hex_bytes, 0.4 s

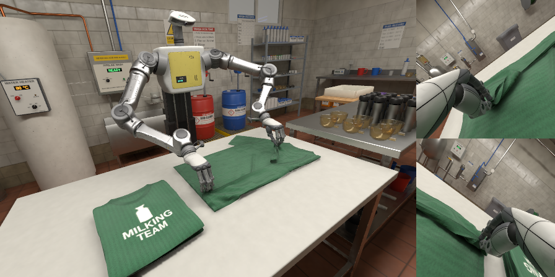R -31 443 597, 19 93 -32, 48 -37 -80, 0, tips 18 45 133, 25 59 135, 7 57 135, -11 53 131. L 349 430 940, 16 95 -26, -49 31 82, 0, tips 18 -46 133, 25 -61 135, 7 -59 136, -11 -55 131. Base. Camera 1308, -3 37 93, 100 7 0

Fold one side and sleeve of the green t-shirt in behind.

7FE7ED81581E808803FFF8008008008008008008008008008008008007FA8348197E27F9802FFD800800800800800800800800800800800800800800800
